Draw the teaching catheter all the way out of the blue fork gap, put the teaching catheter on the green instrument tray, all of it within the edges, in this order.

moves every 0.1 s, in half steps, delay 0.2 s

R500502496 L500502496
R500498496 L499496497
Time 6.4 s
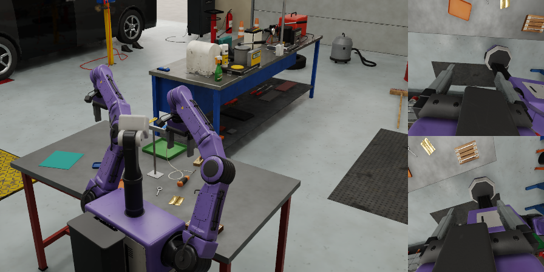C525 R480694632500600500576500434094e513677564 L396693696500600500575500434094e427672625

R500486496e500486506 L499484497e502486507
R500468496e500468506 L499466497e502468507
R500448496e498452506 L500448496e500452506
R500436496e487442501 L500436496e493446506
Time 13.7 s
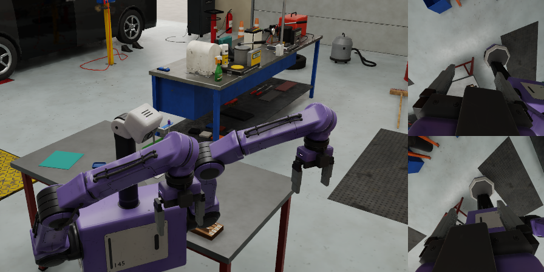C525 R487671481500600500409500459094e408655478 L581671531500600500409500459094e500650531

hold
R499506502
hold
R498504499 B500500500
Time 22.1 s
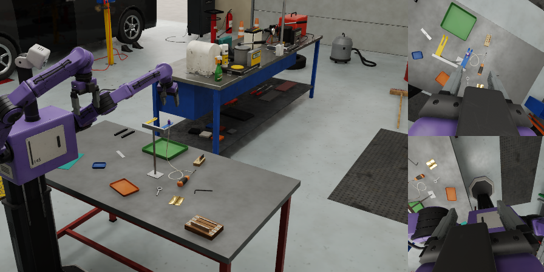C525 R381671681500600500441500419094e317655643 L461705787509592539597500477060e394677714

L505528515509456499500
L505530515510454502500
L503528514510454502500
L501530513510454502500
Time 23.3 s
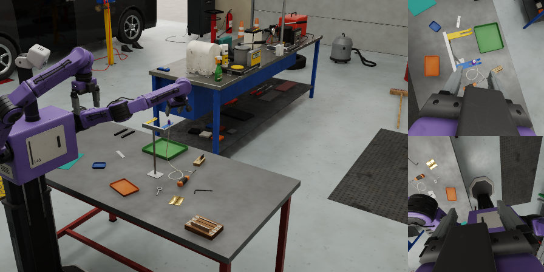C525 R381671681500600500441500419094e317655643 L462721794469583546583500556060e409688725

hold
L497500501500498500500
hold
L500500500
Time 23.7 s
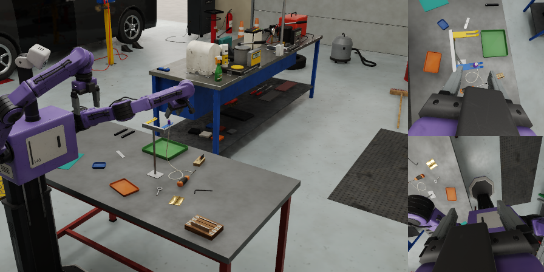C525 R381671681500600500441500419094e317655643 L461723795463582544577500564060e411689727

L499502502500500500493
L496508505
L489518511500500500494
L483532517
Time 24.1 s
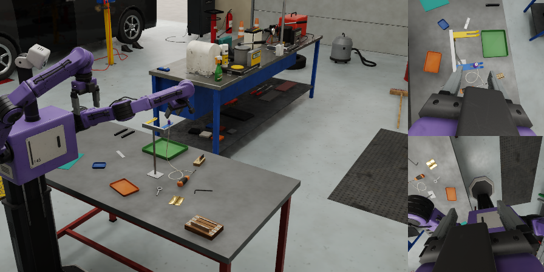C525 R381671681500600500441500419094e317655643 L461723796463582544577500564053e411689727

L478542524500500500493
L477542525e504528489
L480538524500500500494
L485530518
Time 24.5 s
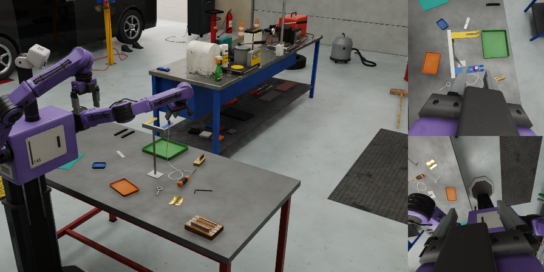C525 R381671681500600500441500419094e317655643 L458727798463582544577500564040e411691726

L489522513
L493512506
hold
hold
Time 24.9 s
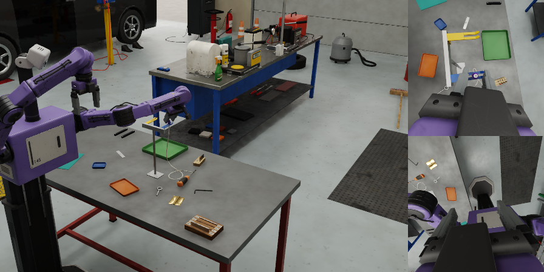C525 R381671681500600500441500419094e317655643 L455733802463582544577500564034e411695724

L498500499500500500466
hold
hold
hold
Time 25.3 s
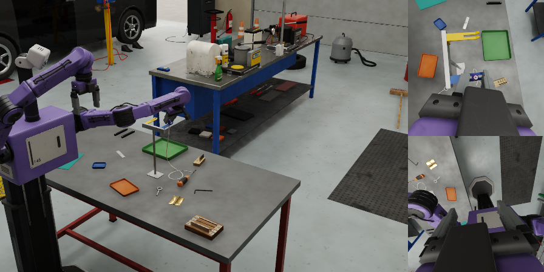C525 R381671681500600500441500419094e317655643 L455734802463582544577500564012e411695724

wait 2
L501490503
L504480506
L512472520
L519468533
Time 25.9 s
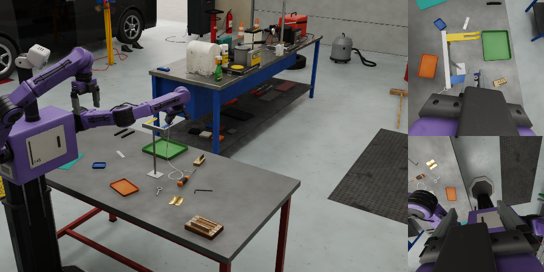C525 R381671681500600500441500419094e317655643 L455733802463582544577500564012e411694725

L529470548
L535470554e525492568
L536462561504504501500
L532450566509508505500
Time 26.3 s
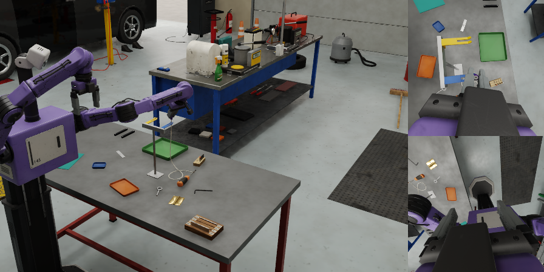C525 R381671681500600500441500419094e317655643 L460727809463582543576501565012e415691734

L517432573515514510500
L499420579522518515500
L483410583524522516500
L471404585526522516500e504502517
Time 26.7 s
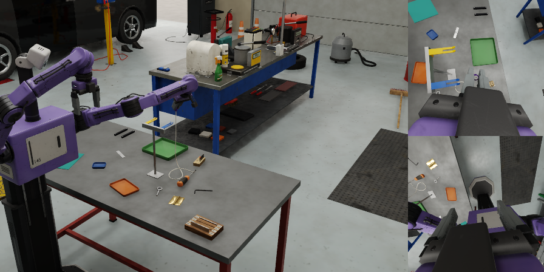C525 R381671681500600500441500419094e317655643 L464717821462577551580500559012e418690745

L466400583526522516500e503502510
L463398580526520516500e502500511
L462396575525520514500e502494511
L461392573525518512500
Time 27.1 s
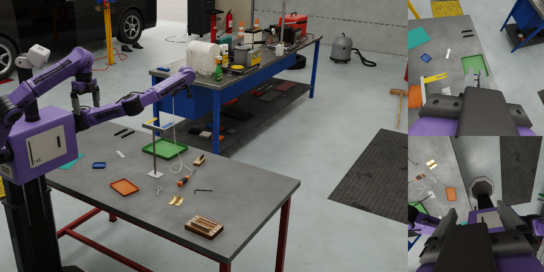C525 R381671681500600500441500419094e317655643 L459700836463565567587500549012e418690748

L462388569525518512500
L465386563525518512500
L467384558526520510500
L468380554526520510500e493482512
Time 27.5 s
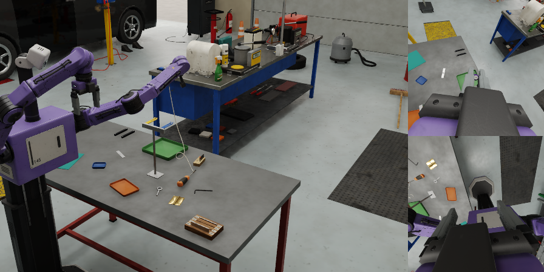C525 R381671681500600500441500419094e317655643 L453682848466552578592500539012e417687750

L470376549527520508500e492478514
L474374544527518508500e490476520
L480372535527518508500e486470518
L482372530527518508500e486468520
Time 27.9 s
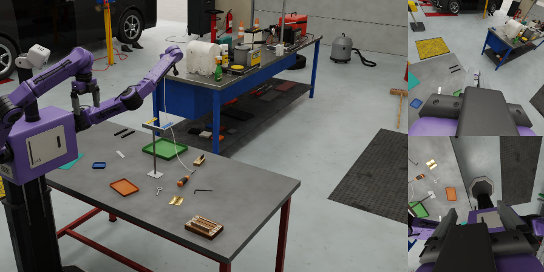C525 R381671681500600500441500419094e317655643 L448661857474538589596500529012e416683753

L487380523526518506500e482464514
L492390516522516504500e476460512
L495406509518514503500e477462510
L498420506516512502500e477466508
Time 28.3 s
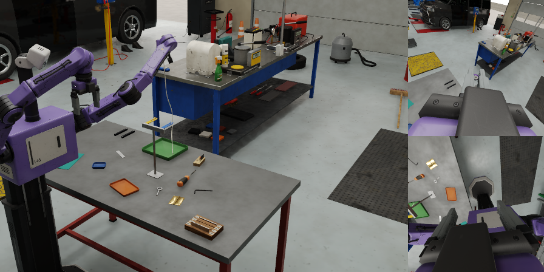C525 R381671681500600500441500419094e317655643 L446641862481524595598500519012e413676757

L499438502513510501500e481474505
L502456501511506500500e486480503
L500474500506504500500
L500488500
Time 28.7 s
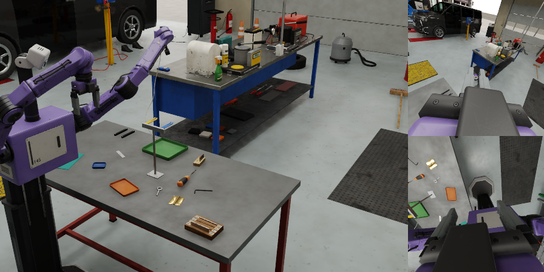C525 R381671681500600500441500419094e317655643 L445629862487517598599500513012e409671758

hold
hold
hold
hold
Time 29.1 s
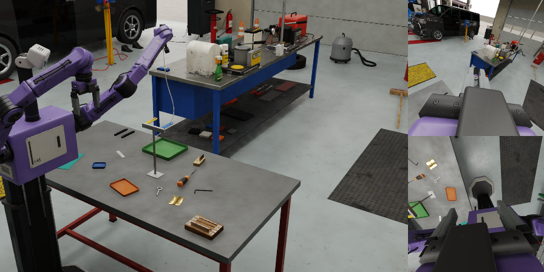C525 R381671681500600500441500419094e317655643 L445627862488515598599500512012e409670758

hold
hold
hold
hold
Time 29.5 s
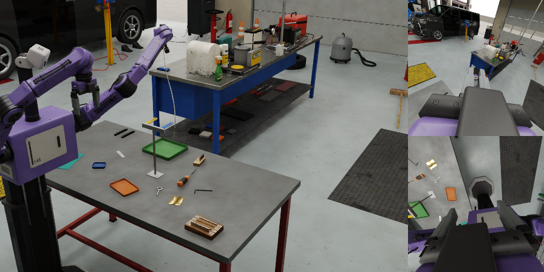C525 R381671681500600500441500419094e317655643 L445627862488515598599500512012e409670758

hold
hold
hold
hold
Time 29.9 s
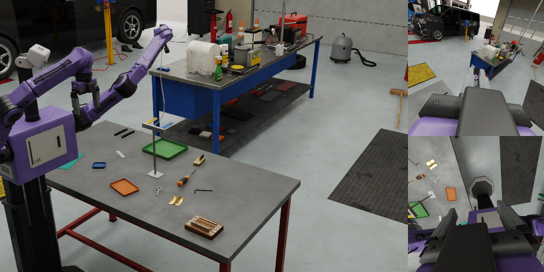C525 R381671681500600500441500419094e317655643 L445627862488515598599500512012e409670758

hold
hold
hold
hold
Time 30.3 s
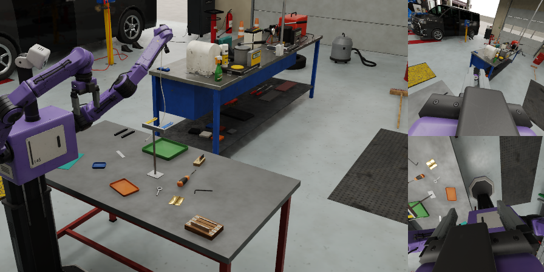C525 R381671681500600500441500419094e317655643 L445627862488515598599500512012e409670758

hold
hold
hold
hold
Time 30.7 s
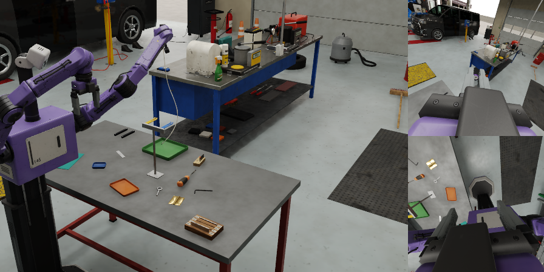C525 R381671681500600500441500419094e317655643 L445627862488515598599500512012e409670758

hold
hold
hold
hold
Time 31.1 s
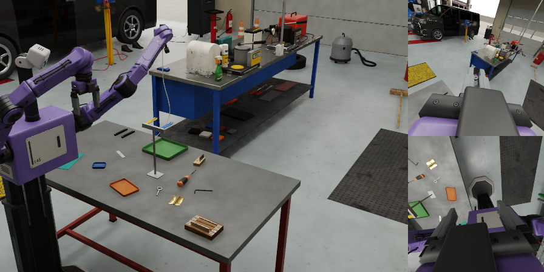C525 R381671681500600500441500419094e317655643 L445627862488515598599500512012e409670758

hold
hold
hold
hold
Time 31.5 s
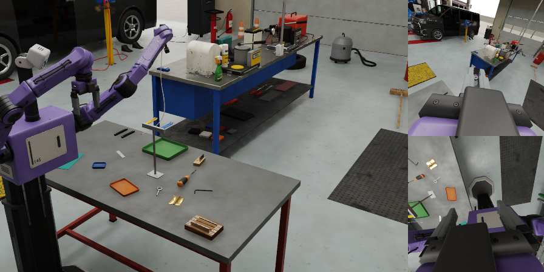C525 R381671681500600500441500419094e317655643 L445627862488515598599500512012e409670758

hold
hold
hold
hold
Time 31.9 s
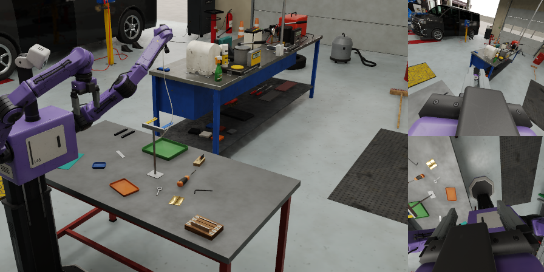C525 R381671681500600500441500419094e317655643 L445627862488515598599500512012e409670758

hold
hold
hold
hold
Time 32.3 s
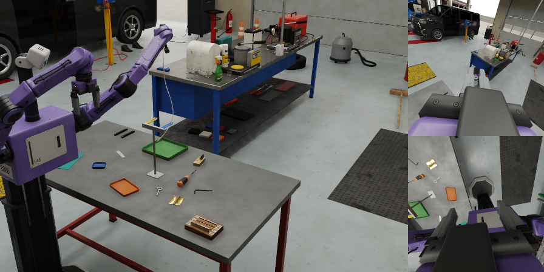C525 R381671681500600500441500419094e317655643 L445627862488515598599500512012e409670758

hold
hold
hold
hold
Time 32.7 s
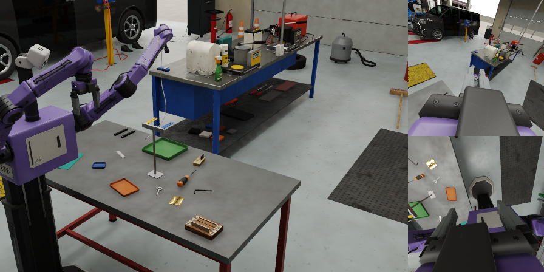C525 R381671681500600500441500419094e317655643 L445627862488515598599500512012e409670758

hold
hold
hold
hold
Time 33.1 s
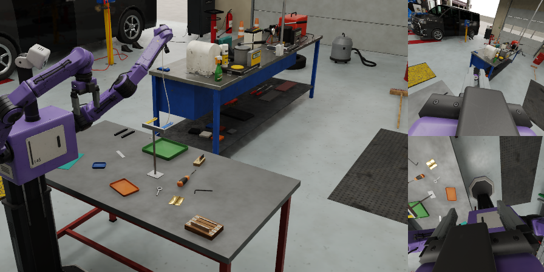C525 R381671681500600500441500419094e317655643 L445627862488515598599500512012e409670758

hold
hold
hold
hold
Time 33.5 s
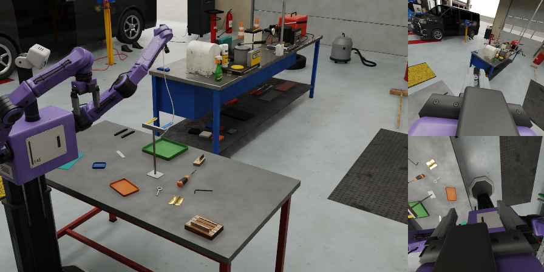C525 R381671681500600500441500419094e317655643 L445627862488515598599500512012e409670758

hold
hold
hold
hold
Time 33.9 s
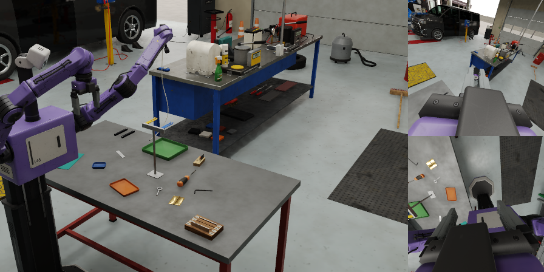C525 R381671681500600500441500419094e317655643 L445627862488515598599500512012e409670758

hold
hold
hold
hold
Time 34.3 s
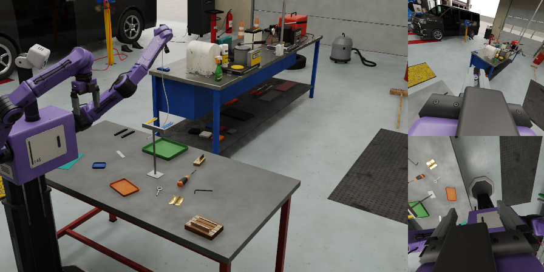C525 R381671681500600500441500419094e317655643 L445627862488515598599500512012e409670758

hold
hold
hold
hold
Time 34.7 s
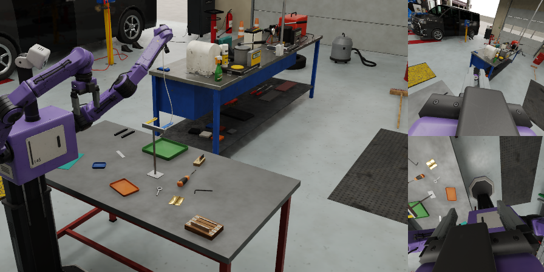C525 R381671681500600500441500419094e317655643 L445627862488515598599500512012e409670758

hold
hold
hold
hold
